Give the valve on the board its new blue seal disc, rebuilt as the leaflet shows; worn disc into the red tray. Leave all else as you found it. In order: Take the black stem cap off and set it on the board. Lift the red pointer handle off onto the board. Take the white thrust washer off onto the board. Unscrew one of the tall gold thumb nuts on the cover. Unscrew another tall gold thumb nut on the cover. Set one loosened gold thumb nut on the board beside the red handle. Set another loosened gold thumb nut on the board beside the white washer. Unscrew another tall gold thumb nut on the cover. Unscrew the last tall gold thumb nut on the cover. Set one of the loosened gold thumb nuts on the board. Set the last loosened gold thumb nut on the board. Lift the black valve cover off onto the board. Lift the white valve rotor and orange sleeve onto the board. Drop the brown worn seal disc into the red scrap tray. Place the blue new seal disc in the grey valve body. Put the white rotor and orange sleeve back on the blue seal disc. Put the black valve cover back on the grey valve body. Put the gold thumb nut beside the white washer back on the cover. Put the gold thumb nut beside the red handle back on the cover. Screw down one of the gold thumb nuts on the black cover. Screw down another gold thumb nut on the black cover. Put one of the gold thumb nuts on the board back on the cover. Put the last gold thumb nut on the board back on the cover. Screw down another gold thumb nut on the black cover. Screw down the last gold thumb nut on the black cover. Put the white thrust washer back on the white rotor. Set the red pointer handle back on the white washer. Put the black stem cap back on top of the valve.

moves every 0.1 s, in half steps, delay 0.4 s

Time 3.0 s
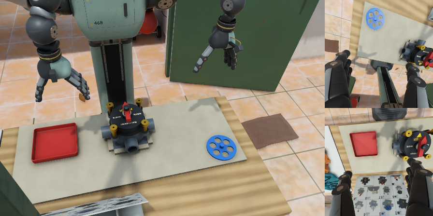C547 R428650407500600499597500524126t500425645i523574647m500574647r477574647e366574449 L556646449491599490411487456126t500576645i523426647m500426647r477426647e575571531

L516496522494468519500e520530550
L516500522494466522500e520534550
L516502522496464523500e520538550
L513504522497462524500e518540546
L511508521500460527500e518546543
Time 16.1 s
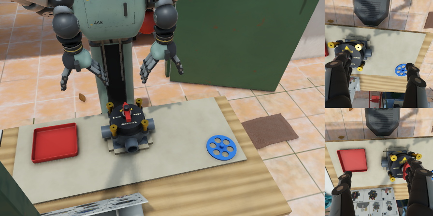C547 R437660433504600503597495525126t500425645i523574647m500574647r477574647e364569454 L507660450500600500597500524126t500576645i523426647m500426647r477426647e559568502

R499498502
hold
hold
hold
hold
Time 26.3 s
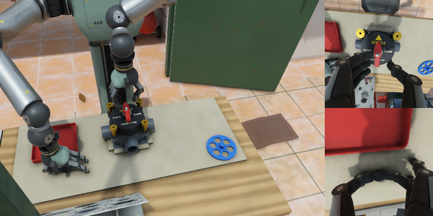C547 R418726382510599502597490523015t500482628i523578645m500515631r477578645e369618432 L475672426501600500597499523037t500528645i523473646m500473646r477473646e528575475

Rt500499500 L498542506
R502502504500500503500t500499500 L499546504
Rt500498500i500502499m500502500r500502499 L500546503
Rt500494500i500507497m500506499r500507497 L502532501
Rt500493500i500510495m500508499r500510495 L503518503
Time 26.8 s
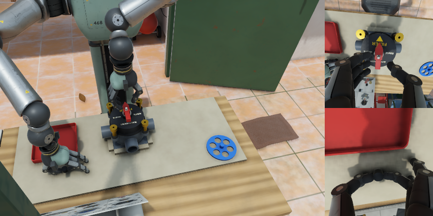C547 R418726382510599502597490523018t500480629i523578645m500516631r477578645e369618432 L474675427501600500597499524037t500528645i523473646m500473646r477473646e527577474

R503500503t500496500i500516491m500505499r500516491 L502508504
Rt500499500i500520486m500502500r500517489
Rt500500501i500513490r500514490
Rt500501501i500507494
hold
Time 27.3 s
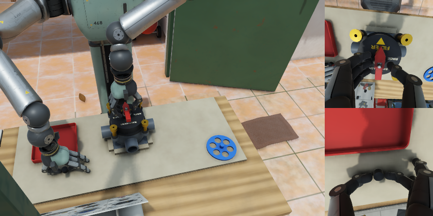C547 R418727382510599502597490523030t500475628i523586641m500523631r477586641e369619431 L474686427501600500597499524037t500528645i523473646m500473646r477473646e528583470

hold
R502498504i500501499r500501499
R505498504
R505498504
hold
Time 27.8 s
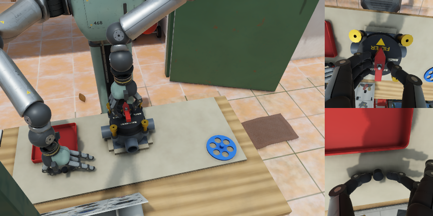C547 R418727382509600502597491523031t500475629i523602630m500524631r477602630e370618431 L474686427501600500597499524037t500528645i523473646m500473646r477473646e528583470

hold
R500492503t500497500m500503500r500502498 Lt500497500i500502500m500502500r500502500
R500484503t500495500m500504500 Lt500494500i500506500m500506500r500506500
R502470501 Lt500491500i500509500m500509500r500509500
R503460503t500497500 Lt500495500i500504500m500504500r500504500
R503452503t500499500 Lt500490497i500505499m500505499r500505499
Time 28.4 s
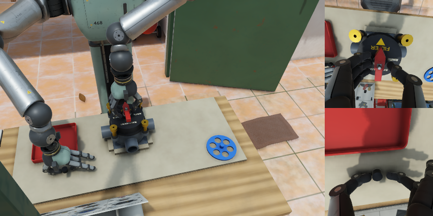C547 R419727382509600502597491523030t500475629i523602629m500524631r477601631e370618431 L474686427501600500597499524037t500528645i523473646m500473646r477473646e528583470

R503450505 Lt500499500i500501500m500501500r500501500
R508444509e505464504 Lt500501500i500504500m500504500r500504500
R515442516500500503500e511466502 L500496503t500500501i500499500m500500501r500501500
R526434522499500504500e517464502 L500488503t500484494i500507498m500507498r500507498
R536430529499500507500e519462503 L503480503t500470485i500514494m500514494r500513494
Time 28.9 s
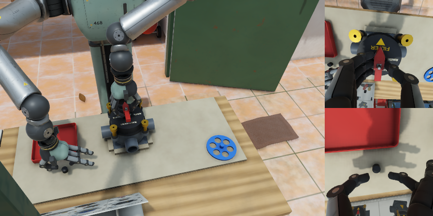C547 R419716382509600502597491523039t500471629i523602629m500527631r477601631e368613432 L474686427501600500597499524022t500520644i523481646m500481646r477481646e528583470

R542424534499500507500e527460503 L503466503t500466480i500518493m500518492r500516493
R545424537499500507500 L506456502t500470483i500517493m500517493r500515494
R545426540499500507500 L525456498t500471484i500518493m500518493
R549430541499500507500e545444510 L549466495t500472485e527480521
R554438542499500507500e549444511 L583484490e544488523
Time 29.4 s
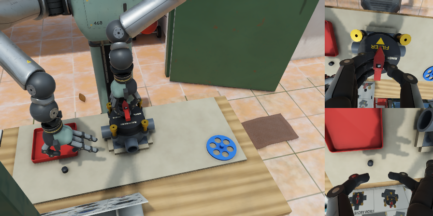C547 R425700387506600501597494523039t500471629i523602629m500527631r477601631e369604434 L474683427501600500597499524018t500517644i523482646m500482646r477484645e528582471

R558448546e548452513 L607504488e558502522
R566458553e548458513 L618524487e562514517
R567466554e546468508 L617542485e558524513
R567476557 L601564488e554546499
R569484558 L587584489e552568490
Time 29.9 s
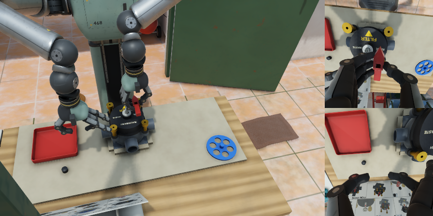C547 R438682397500600500597500523039t500471629i523602629m500527631r477601631e377590436 L487675425501600500597499524017t500517643i523482646m500482646r477484645e534576476

R570490559500500500500 L573604493500502500500e550590483
R569496558 L562610493e540594482
R569502558 L554612497e530594484
R564506554e560498508 L544600499e520582486
R550512544e552492511 L528576498498500499500e509560489
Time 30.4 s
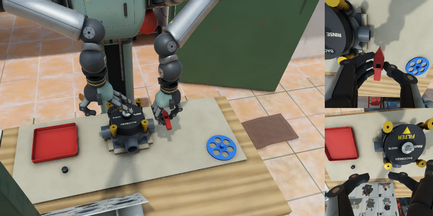C547 R457675412500600500597500523039t500471629i523602629m500527631r477601631e389583439 L515692421500600500597500524017t500517643i523482646m500482646r477484645e550586479

R532516531e539500505 L516552500e504546493
R515518516 L504530501e502536494
R503516505 L499514502e503526497
R499510502
hold
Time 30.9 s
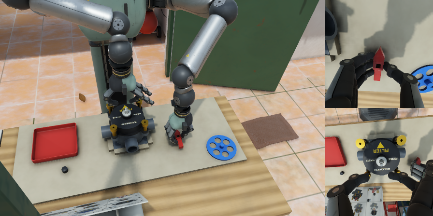C547 R475678426500600500597501523039t500471629i523602629m500527631r477601631e405581441 L527719419500600500597500523017t500517643i523482646m500482646r477484645e559610475

hold
hold
hold
R496498502
R494498500
R494498500
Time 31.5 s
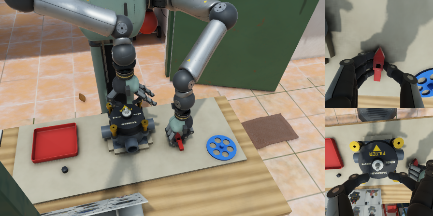C547 R476680426500600500597500523039t500471629i523602629m500527631r477601631e406583440 L527721419500600500597500523017t500517643i523482646m500482646r477485645e560613476

hold
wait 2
R497508503 Lt500485494i500509497m500510497r500507498
R496518502 Lt500501500i500501500m500501500r500501500
R496532502 Li500499500m500499500r500499500
R496540502
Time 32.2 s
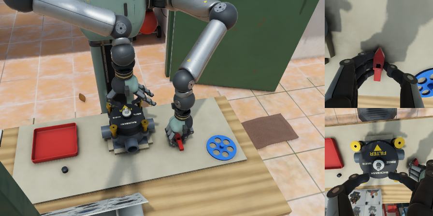C547 R475680426500600500597500523039t500471629i523602629m500527631r477601631e406583440 L527721419500600500597500523017t500517643i523482646m500482646r477485645e560613476

R497540503 Lt500499500i500499500m500499500r500499500
R497536503 Lt500500499i500499500m500499500r500499500
R497524503 Lt500504500i500495500m500495500r500494500
R499514502 Lt500508500i500493500m500493500r500492501
Lt500509501r500492501
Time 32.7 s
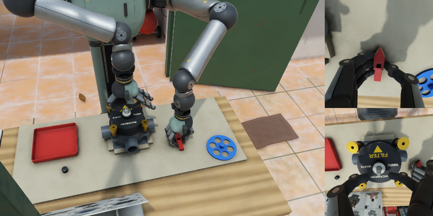C547 R475687426500600500597500523039t500471629i523602629m500527631r477601631e406586438 L527721419500600500597500523022t500520644i523480646m500480647r477483645e560613476

Lt500506501
hold
Lr500498500
hold
hold
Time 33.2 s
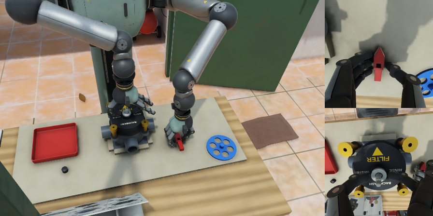C547 R475693426500600500597500523039t500471629i523602629m500527631r477601631e407590436 L527721419500600500597500523035t500527644i523474646m500474647r477475646e560613475

L497498500
L494498500
hold
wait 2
Rt500504500m500496500r500502498 Lm500501500
Rt500506500m500495500
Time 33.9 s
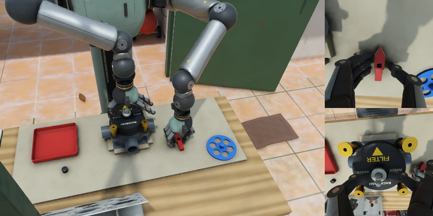C547 R475693426500600500597500523039t500471629i523602629m500527631r477601631e407590436 L527721419500600500597500523038t500528645i523473646m500473647r477473646e559613475

Rm500495500
Rm500498500r500502498
Rt500500499i500499501m500496498
Rt500503498i500496503m500491496r500499501
Rt500506497i500494505m500487494r500496503
Rt500507497i500494505m500487494r500493505
R496498502i500494505m500486494r500493505
R496496502t500508496i500494505r500493505 L499496502
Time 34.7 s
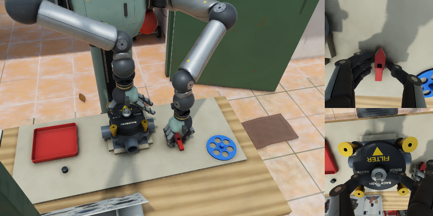C547 R475693426500600500597500523033t500474630i523602629m500525631r477600631e407590436 L527721419500600500597500523037t500528645i523473646m500474647r477473646e559613475

R496494502i500493505r500493504 L499488502
Ri500493504r500493504 L497478503
R497492503i500493504r500493504 L495464503500510500500
R497486503i500493504r500493504 L492452501500524500500
R496474502i500493504m500486494r500493504 L487448499500548500500
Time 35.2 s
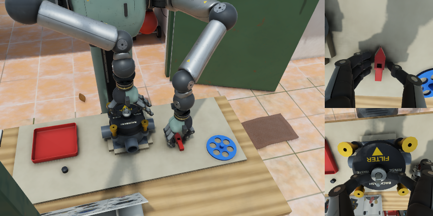C547 R475693426500600500597500523033t500474629i523594636m500524631r477592637e407590436 L527721419500600500597500523037t500528645i523473646m500474647r477473646e559613475

R496466502t500507498i500493504e499478510 L482450500500572500500
R499454502i500494503 L479456500500590500500
R497444503500498500500t500507497 L476458500500602500500
R485444508500492500500r500499500 L474458499500608500500e478472494
R466454518500482500500 L473456497500610500500r500501500e477468496
